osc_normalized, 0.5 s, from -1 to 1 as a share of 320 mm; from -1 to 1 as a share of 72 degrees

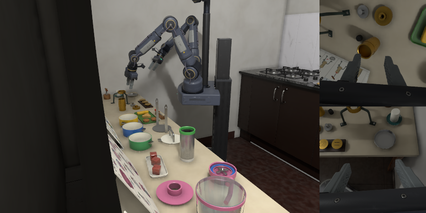R 430 -242 243, 53 37 -77, 58 -82 0, 80. L 506 230 198, 27 -24 -93, -59 73 -36, 42. Base. Camera 32 1828 572, 15 -94 -31, -99 -15 -3

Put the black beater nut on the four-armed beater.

[0.000, -0.001, 0.000, 0.000, 0.000, 0.000, -0.45, 0.172, -0.116, -0.097, 0.214, -0.039, -0.641, 0.24, 0.000, 0.000, 0.000]
